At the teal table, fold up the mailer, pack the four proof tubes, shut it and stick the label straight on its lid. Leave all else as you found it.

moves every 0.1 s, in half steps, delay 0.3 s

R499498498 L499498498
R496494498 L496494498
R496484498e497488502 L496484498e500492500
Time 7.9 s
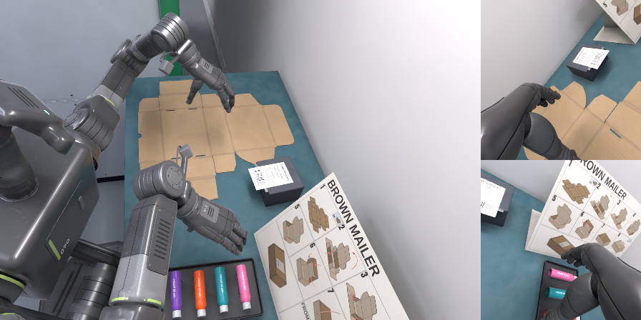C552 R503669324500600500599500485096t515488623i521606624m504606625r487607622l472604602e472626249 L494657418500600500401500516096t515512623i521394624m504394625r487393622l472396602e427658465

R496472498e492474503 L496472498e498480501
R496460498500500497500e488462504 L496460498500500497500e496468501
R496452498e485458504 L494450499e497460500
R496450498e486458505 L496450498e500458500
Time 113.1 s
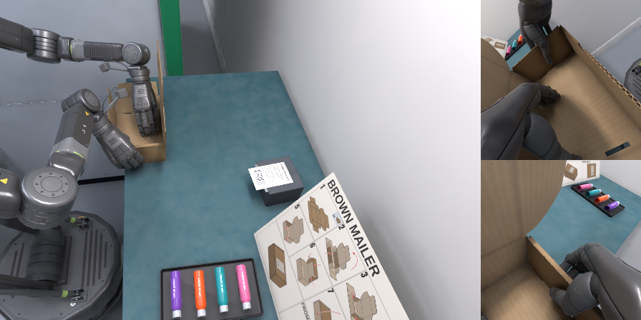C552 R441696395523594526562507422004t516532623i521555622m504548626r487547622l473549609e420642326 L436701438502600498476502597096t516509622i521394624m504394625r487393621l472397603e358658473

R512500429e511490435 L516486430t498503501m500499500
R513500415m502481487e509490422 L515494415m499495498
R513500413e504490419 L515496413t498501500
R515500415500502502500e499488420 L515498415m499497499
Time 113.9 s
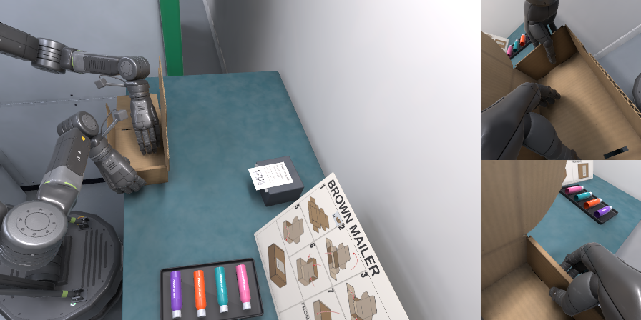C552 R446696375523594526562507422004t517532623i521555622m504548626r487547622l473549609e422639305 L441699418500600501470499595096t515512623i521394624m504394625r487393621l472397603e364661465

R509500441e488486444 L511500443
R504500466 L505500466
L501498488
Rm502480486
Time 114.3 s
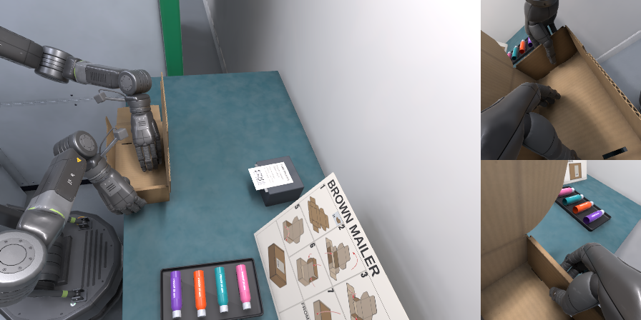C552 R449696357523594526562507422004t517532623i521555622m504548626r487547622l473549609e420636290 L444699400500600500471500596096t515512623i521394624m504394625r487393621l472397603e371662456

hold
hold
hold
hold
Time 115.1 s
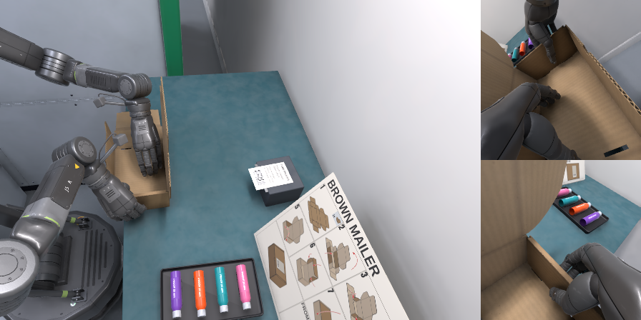C552 R450696354523594526562507421004t517532623i521555622m504548625r487547622l473549609e419634286 L445699397500600500471500596096t515512623i521394624m504394625r487393621l472397603e372662453

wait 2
R498500502t499514496i500497499m501489493
Rt500501500i500501500m500499500
Rt500499500m500501500r500501500l500501500
Rt500499499i500502500m500502500r500502500l500502500
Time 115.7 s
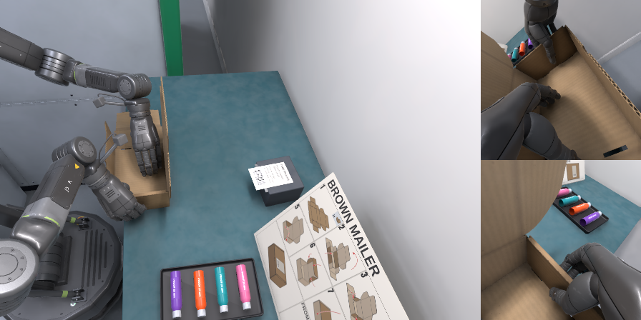C552 R450696354523594526562507421004t517532623i521555622m504548626r487547622l473549609e419634286 L445699397500600500471500596096t515512623i521394624m504394625r487393621l472397603e372662453

Rt500499499i500502500m500502499r500503500l500503500
Rt500498500i500503501m500503500r500504500l500504500
Rt499493500i500512502m500514499r500514501l500510500
Rt498486501i500519503m500523500r499522500l500520500
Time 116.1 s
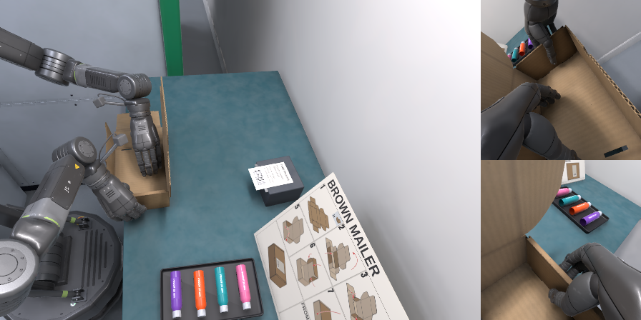C552 R450696354523594526562507422009t517529623i521556622m504549626r487548621l473550609e419634286 L445699397500600500471500596096t515512623i521394624m504394625r487393621l472397603e372662453

Rt498484501i500523502m500525500r500526500l499524501
Rt499484500i500522501m500522500r500524500l499522501
Rt500484500i500520500m500517500r501516500l499521499
Rt500486500i500517500m500516500r500516500l501517497
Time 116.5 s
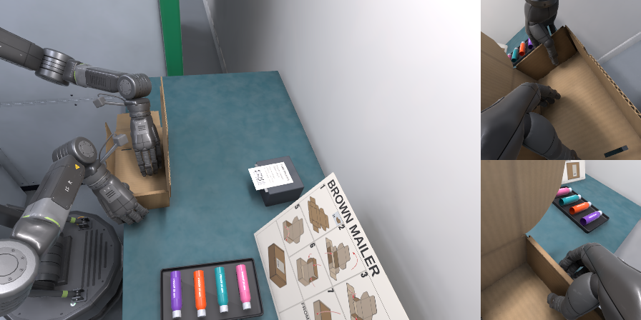C552 R450696354522594526562507421035t516519624i521572625m504567625r487566622l472566610e419635286 L445699397500600500471500596096t515512623i521394624m504394625r487393621l472397603e372662453

Rt500492500i500509500m500511500r500512500
Ri500502500l501505498
Ri500497500
Ri500496500
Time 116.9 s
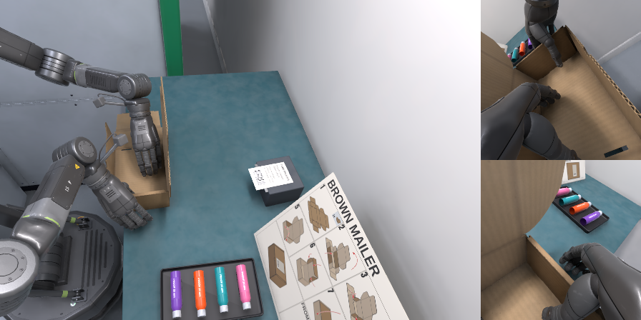C552 R450696354522594526562507421079t515500624i521597625m504591625r487590622l472592608e419635286 L445699397500600500471500596096t515512623i521394624m504394625r487393621l472397603e372662453

hold
R498496500
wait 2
R498496502
hold
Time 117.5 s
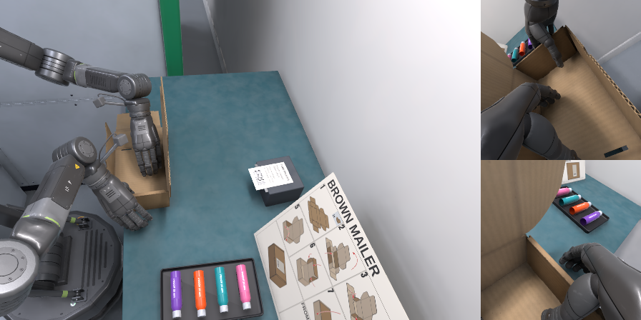C552 R450696354522594526562507422080t515499624i521594625m504594625r487595622l472596607e419635286 L445699397500600500471500596096t515512623i521394624m504394625r487393621l472397603e372662453

R498496502
R498496500
hold
hold
hold
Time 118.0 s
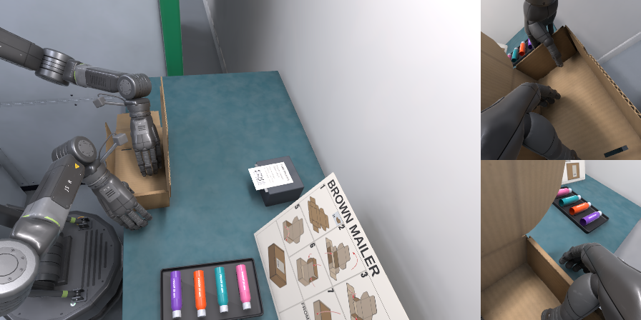C552 R450696354522594526562507422080t515499624i521594625m504594625r487595622l472596607e419634286 L445699397500600500471500596096t515512623i521394624m504394625r487393621l472397603e372662453

R503470505491504502500 L482468533494478499500
R508442508483508504500 L467438564488458497500
R509424514478510505500 L456422587484446498500e418514566
R507428514478508505500 L454422586484446498500e419510558
R508434512478504505500e525460543 L458430579484446498500e421506550
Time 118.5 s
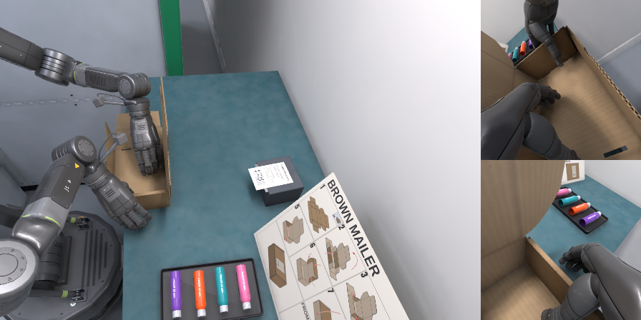C552 R450694354522594524561506421080t515499624i521594625m504594625r487595622l472595607e420634286 L444697399500600499466501594096t515512623i521394624m504394625r487393621l472397603e370663455

R506442510481494504500e527440535 L460440567486448497500e423506542
R501462506487472503500e522424511 L464462543490452492500
R493482503493452503500e510432482 L466484523492456488500
R489490502496442501500 L467494511493456486500
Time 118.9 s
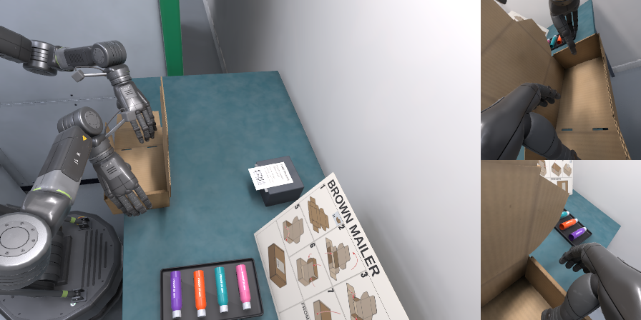C552 R452680356519598509557496418080t515499624i521594625m504594625r487595622l472595607e425628295 L436682415505599488434512574096t515512623i521394624m504394625r487393621l472397603e353665468

R487492503496438501500 L467498509493456486500
R488492506496438501500 L469498510493456486500
R488492506497438503500 L469498510493456486500
R488492506497440503500 L469498510495456487500
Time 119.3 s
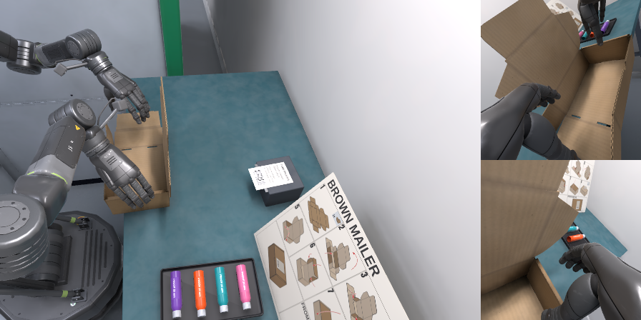C552 R452675357516598507577492437080t515499624i521594625m504594625r487595622l472595607e428615294 L429677422516597484415522548096t515512623i521394624m504394625r487393621l472397603e338669470

R490494506498438502500 L469498510495456487500
R490492506496438501500 L471498510495458487500e432532417
R490492506496438501500 L471498510493458486500
R492492508498440502500 L474502508494462488500
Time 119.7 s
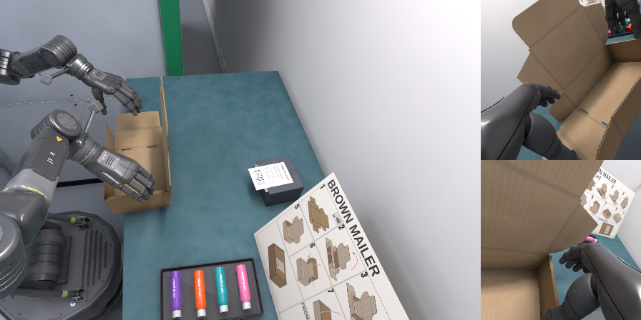C552 R449674359511599510597492475080t515499624i521594625m504594625r487595622l472595607e425611284 L424676424531594487407533519096t515512623i521394624m504394625r487393621l472397603e322675462

R494496509498440502500 L478504505496468491500
R499500512496440499500 L485508501497478493500
R504500517496440499500e490478481 L494510499499486496500
R506502520496438499500e497470493 L498514498500492498500e486500480
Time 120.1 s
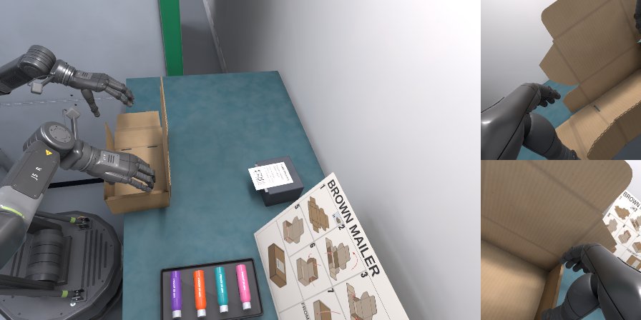C552 R447673361506599510598493519080t515499624i521594625m504594625r487595622l472595607e421607274 L418676427542590493410542490096t515512623i521394624m504394625r487393621l472397603e309680444

R507502522496438499500 L501516496502496498500e491498496
R505502522494438499500 L499516496502496498500e491496504
R505502522494438499500 L499514496e491498502
R504502519496444499500 L499512496e493498496
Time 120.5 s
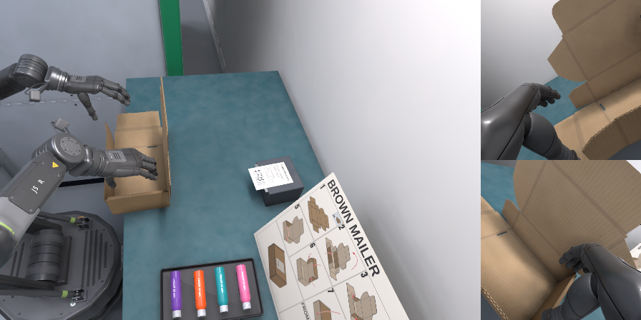C552 R447673363502600509581494558080t515499624i521594625m504594625r487595622l472595607e419603270 L417678427546589497413545478096t515512623i521394624m504394625r487393621l472397603e304681435

R504502517497448497500 L499512496498498498500e492498488
R507502516497450497500e512484529 L499512496500496498500e492500488
R506500518497450497500e510530512 L499510496500496498500e495498495
R504502517496448499500e509556506 L501510496500496498500e496498499
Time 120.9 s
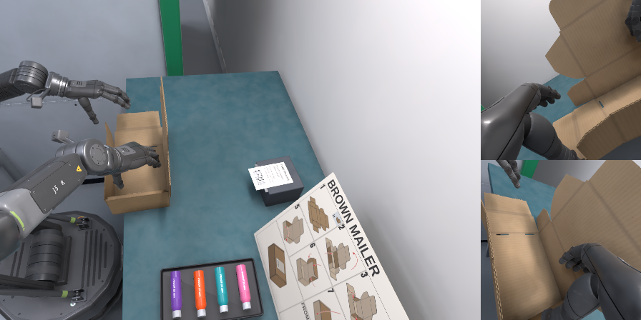C552 R448674367499600505550496587080t515499624i521594625m504594625r487595622l472595607e421594274 L417681426547588499414546477096t515512623i521394624m504394625r487393621l472397603e302680435

R502502517496444499500 L501512496e496496501
R502508519496444499500 L499514496500496500500e494498501
R500534516498458500500 L498516498
R500564510498476500500 L500518498
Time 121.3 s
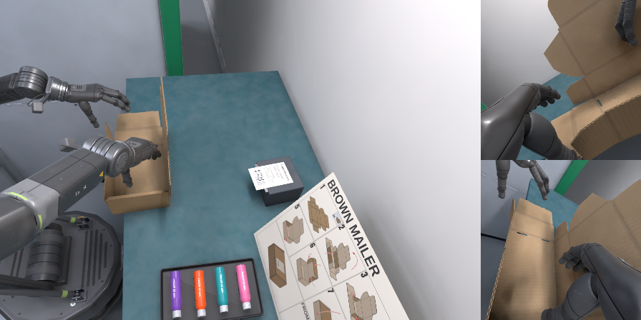C552 R449675371500600502517498598080t515499624i521594625m504594625r487595622l472595607e423597278 L417683425548588500415547475096t515512623i521394624m504394625r487393621l472397603e300680433

R499584504 L502518498
R500592502 L502518498
R500596500e500554520 L500518500e495498505
R498586502e500548520 L500518500e495498511
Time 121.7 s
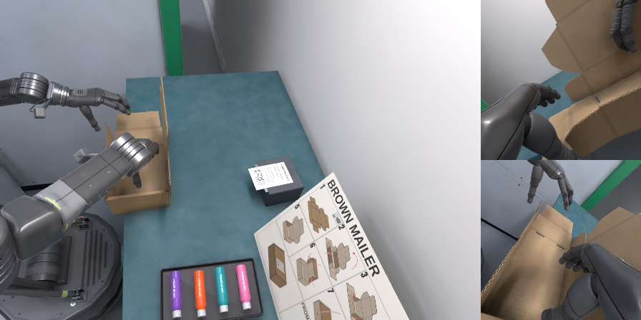C552 R450681373499600500488500599080t515499624i521594625m504594625r487595622l472595607e426607284 L417687424548588501416547473096t515512623i521394624m504394625r487393621l472397603e299680433

R498552502e499530512 Le498498510
hold
R497516495 L502500500
Rt500502501i500501500m500502501
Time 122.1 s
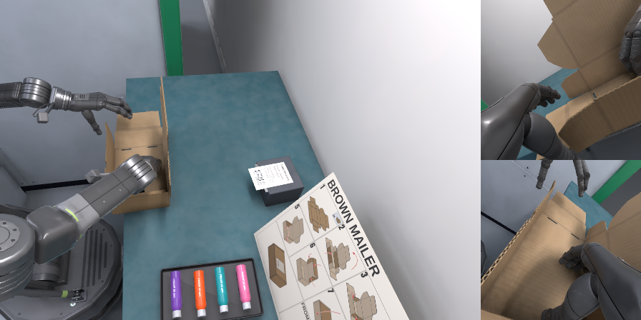C552 R450700374499600500487500599080t515499624i521594625m504594625r487595622l472595607e426618288 L417691424548588501416547473096t515512623i521394624m504394625r487393621l472397603e299679434

R499516496
hold
Rt500503501i500501500m500503502
Rt500503500 L505500503
